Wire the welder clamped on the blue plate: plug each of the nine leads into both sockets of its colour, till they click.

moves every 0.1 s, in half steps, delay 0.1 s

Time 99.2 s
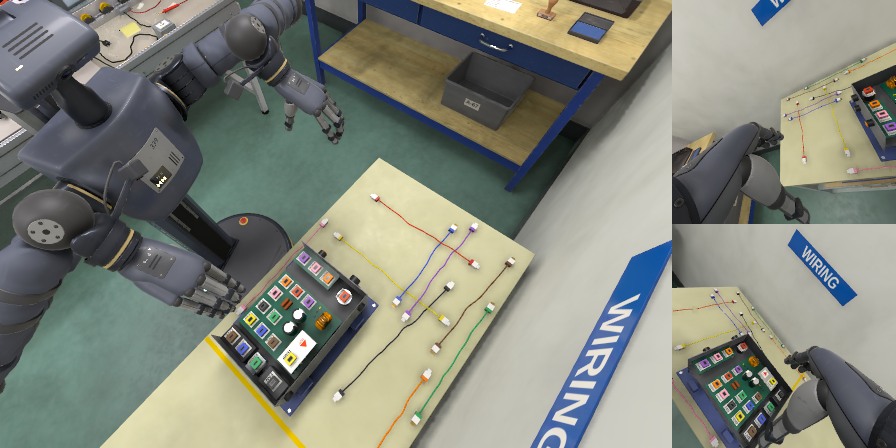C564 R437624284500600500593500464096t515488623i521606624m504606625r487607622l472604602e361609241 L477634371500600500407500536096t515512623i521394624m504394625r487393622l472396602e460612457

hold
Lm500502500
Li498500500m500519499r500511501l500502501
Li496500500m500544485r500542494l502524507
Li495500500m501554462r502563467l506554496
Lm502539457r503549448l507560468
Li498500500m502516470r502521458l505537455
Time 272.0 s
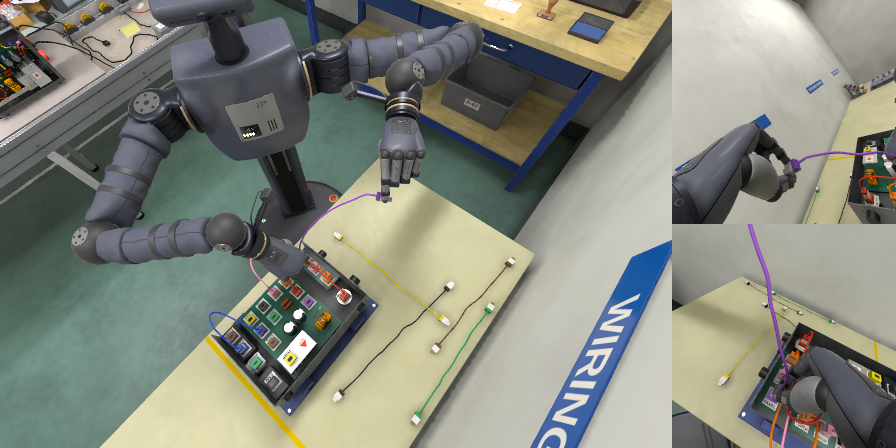C564 R465677314507593536580517443000t516541625i517553626m507545563r490543556l478541551e362643311 L515624323488576436507565576005t515468624i516442626m506455562r490457556l478458551e571629431

hold
hold
R495526504
R495530504
R496534505
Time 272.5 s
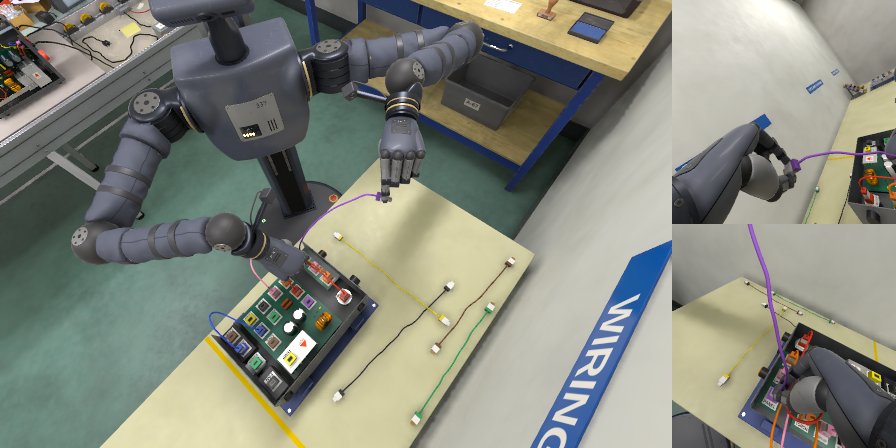C564 R465677314507593536580516442000t516541625i517553626m507545563r490543556l478541551e362643311 L515624323488576436507565576005t515468624i516442626m506455562r490457556l478458551e571629431

R495538506
R494536505m500501500 L500500497
R492534503
R494530502
R494526502
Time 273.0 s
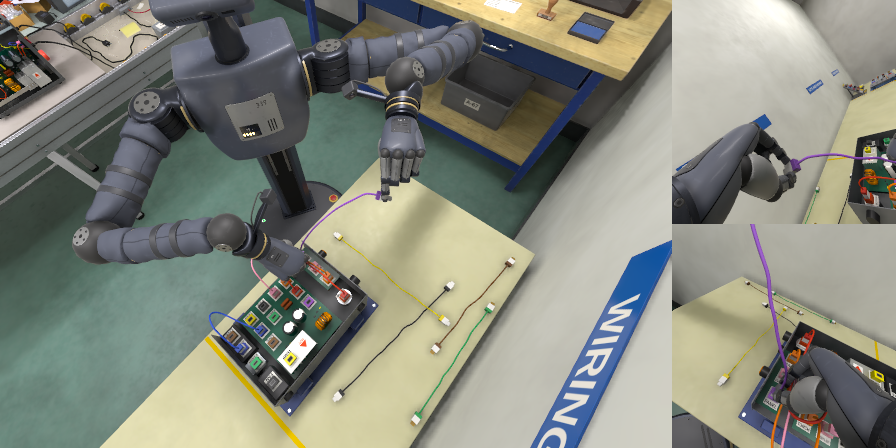C564 R465678314508593536580516442000t516540625i517552626m507545563r490543556l478541551e362644311 L515624323488576436507565576005t515468624i516442626m506455562r490457556l478458551e571629431

R496514501
R497504500e503490498
R499498498
R499494498
hold
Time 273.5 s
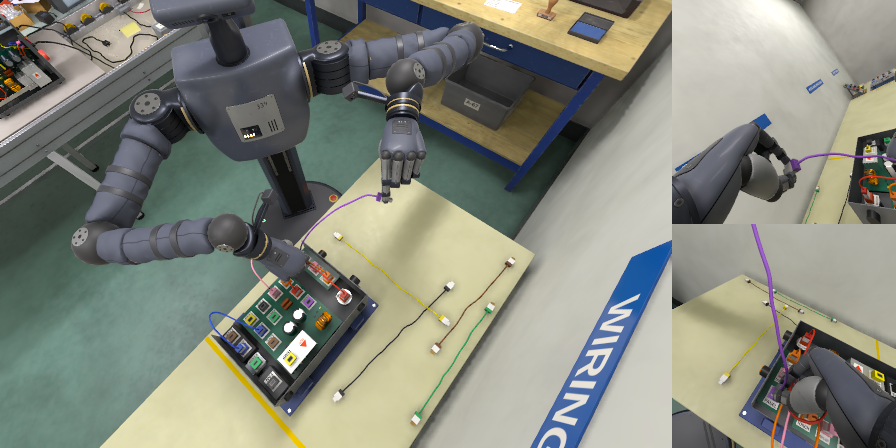C564 R465678314505593537580518443000t516541625i517553626m507545563r490543556l478541551e363642311 L515624323488576436507565576005t515468624i516442626m506455562r490457556l478458551e571630431

hold
R499496498
hold
Rt500514495
Rt499506497i500495498m500499502r500499502l500500501 L495502496501502502500
Rt499491499i499509500m500498507r500499503l501499503 L491504491505506504500
R499496498t499482499i498519499m499500508r500498508l501498507 L484508484511510509500
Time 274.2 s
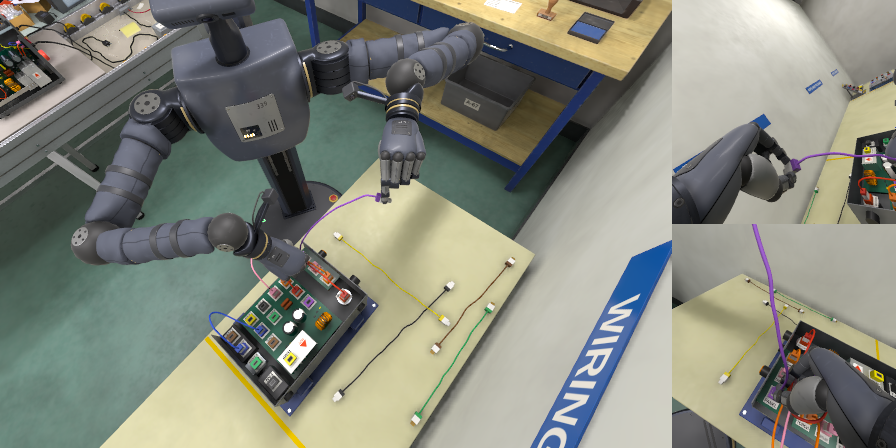C564 R465678314505593537580518443000t515539625i516555626m507544566r490542558l478541552e363642311 L514624322486577438508563577005t515468624i516442626m506455562r490457556l478458551e571629430

Rt500480499i499519499m500500504r500499505l500499505 L478512476517514513500
R499496498t500487500i499517499m500499504l500499502 L473516470522518516500
R499494498t500495500i499511499m500499504r500500502l500500502 L470518465524520520500
R496484495r500499503 L467518465524522520500
R494474492i499504500r500500502 L468516466522522521500
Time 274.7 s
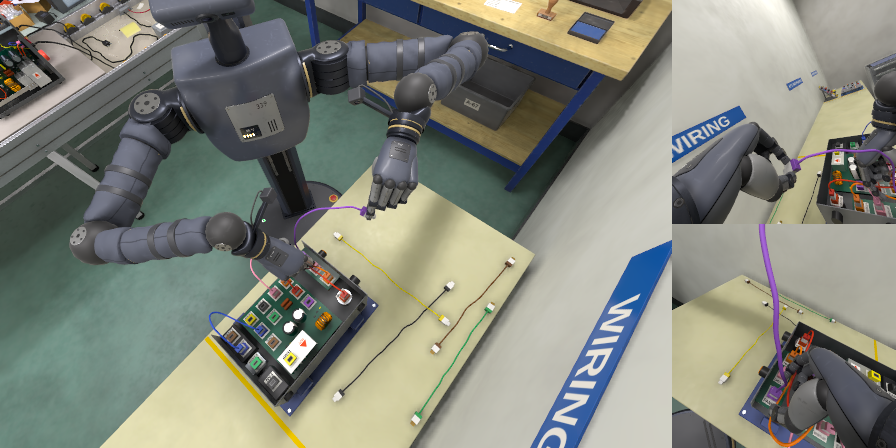C564 R465675313505593537580518443025t515520624i515577624m506543574r491540564l479539558e363641311 L506629314464584459513548587005t515468624i516442626m506455562r490457556l478458551e571628417

R492464489i500501501r500500502l500500501 L468516466522522521500
R491456487497500500500i500500501 L467518465524522520500
R493448483492502499500i500497501 L467520465524522520500
R494442482487502499500i500495500 L467520465524520520500
R497436482486504501500 L467520465524520520500
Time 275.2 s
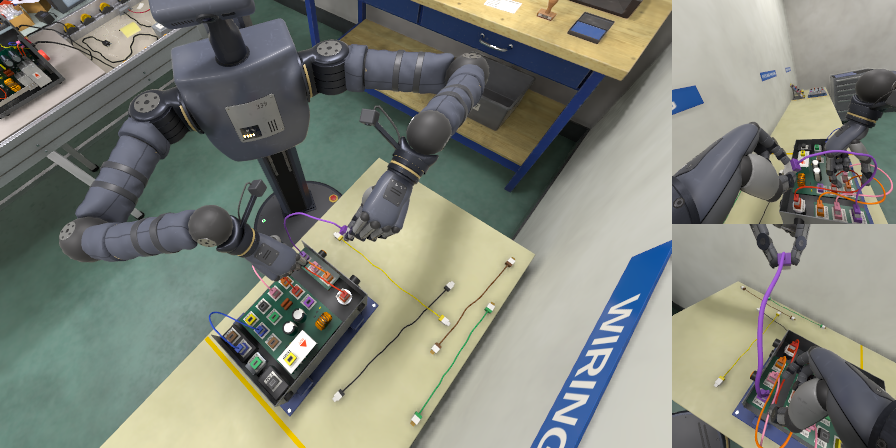C564 R463663309506595531579514441024t515520624i515576625m506543574r491540566l478539559e362635311 L496634306443581487524531592005t515468624i516442626m506455562r490457556l478458551e567631400

R498432480483504500500 L467520465523522518500
R499436471480504500500e501456502 L467520465523522518500
R499446464479504498500 L467520465524520520500
R497456455477504499500 L464520464524520520500
R497464445477504499500 L464522464524522520500e456514433
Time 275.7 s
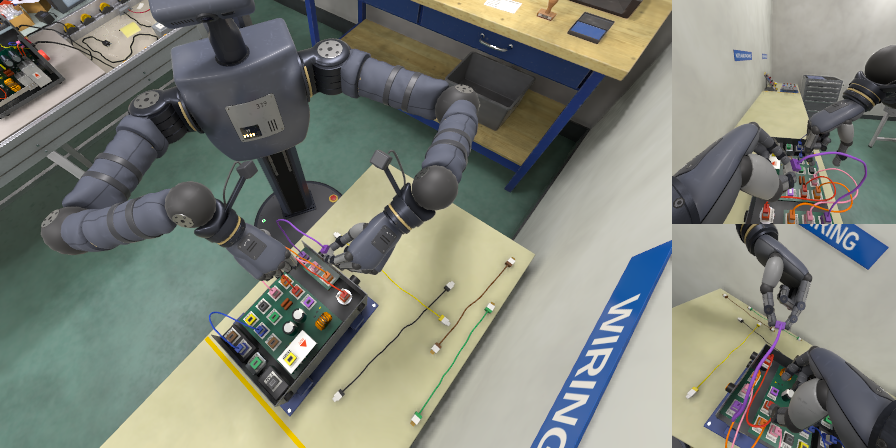C564 R462647300508599513577502436023t515520624i515574625m506543574r491540566l478539559e363625311 L486639297429568518538516591005t515468624i516442626m506455562r490457556l478458551e558636380

R497470438479504498500 L464522464524522520500e450514430
R495474435479504498500 L464522464524520520500
R496476439479504498500 L464524464524520520500
R497478445480504500500 L465522466523520518500
R498484457486502501500 L468520469522518516500
